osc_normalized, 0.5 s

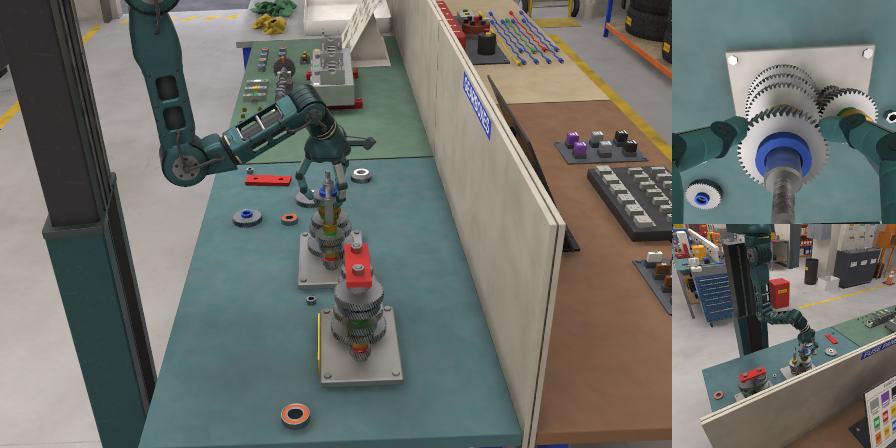R 386 87 165, -1 0 -100, -65 -76 0, 62, tips 0 -39 152, 34 19 152, -35 20 152. Base. Camera 201 -1336 914, 12 86 -50, 99 -16 -4

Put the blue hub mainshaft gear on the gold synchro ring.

[-0.004, -0.002, -0.108, 0.000, 0.000, 0.000, 0.06, 0.000, -0.146, 0.041, 0.162, 0.096, 0.058, -0.166, 0.103, 0.059, 0.000, 0.000, 0.000]
